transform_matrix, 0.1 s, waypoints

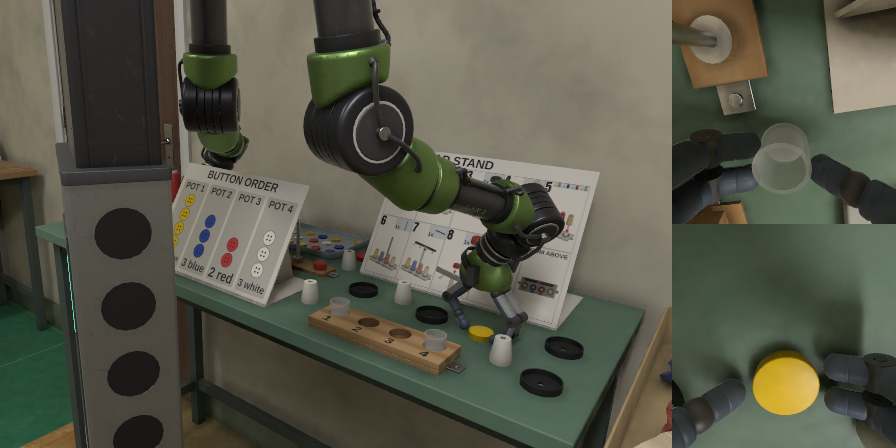R 435 -149 2, 1 -3 -100, 27 -96 3, 48, tips 0 -33 130, 12 33 132, -12 32 131. L 147 526 19, 4 1 -100, -98 -17 -4, 28, tips 0 23 129, 12 -22 131, -12 -22 131. Base. Camera -186 -779 429, 45 85 -27, 89 -46 3
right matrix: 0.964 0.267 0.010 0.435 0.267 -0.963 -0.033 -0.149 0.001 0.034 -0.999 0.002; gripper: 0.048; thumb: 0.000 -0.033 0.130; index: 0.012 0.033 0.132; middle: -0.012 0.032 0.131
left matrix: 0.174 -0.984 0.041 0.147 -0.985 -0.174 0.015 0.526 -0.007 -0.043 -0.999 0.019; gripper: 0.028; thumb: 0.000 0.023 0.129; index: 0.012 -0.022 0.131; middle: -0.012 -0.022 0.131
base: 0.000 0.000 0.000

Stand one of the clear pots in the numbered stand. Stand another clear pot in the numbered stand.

right matrix: 0.966 0.258 0.011 0.434 0.258 -0.965 -0.043 -0.150 0.000 0.045 -0.999 -0.001; gripper: 0.052; thumb: 0.000 -0.037 0.132
left matrix: 0.183 -0.982 0.043 0.152 -0.983 -0.183 0.008 0.523 0.000 -0.044 -0.999 0.045; gripper: 0.013; thumb: 0.000 0.021 0.127; index: 0.012 -0.020 0.130; middle: -0.012 -0.021 0.130
